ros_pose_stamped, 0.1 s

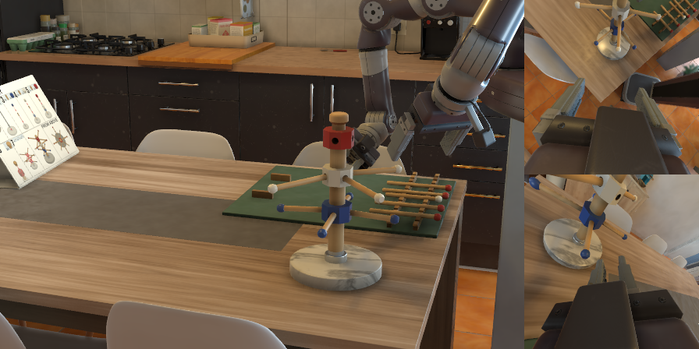R 418 -291 917, 73 58 -37, 62 -33 71, 26. L 453 179 1099, 5 -62 -79, -100 -8 0, 94. Base. Camera 1072 1366 1445, -26 -92 -29, -96 27 -1
right_pose: {position: {x: 0.4182, y: -0.2911, z: 0.9174}, orientation: {x: 0.594, y: 0.576, z: 0.559, w: 0.055}}
right_gripper: {position: 0.0257}
left_pose: {position: {x: 0.4532, y: 0.1792, z: 1.0991}, orientation: {x: 0.695, y: -0.640, z: 0.242, w: 0.221}}
left_gripper: {position: 0.0940}
base: {forward: 0.0000, left: 0.0000, turn_left: 0.000}

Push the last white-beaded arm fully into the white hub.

right_pose: {position: {x: 0.3849, y: -0.3158, z: 0.9043}, orientation: {x: 0.695, y: 0.486, z: 0.527, w: 0.054}}
left_pose: {position: {x: 0.4532, y: 0.1791, z: 1.0991}, orientation: {x: 0.695, y: -0.640, z: 0.242, w: 0.221}}
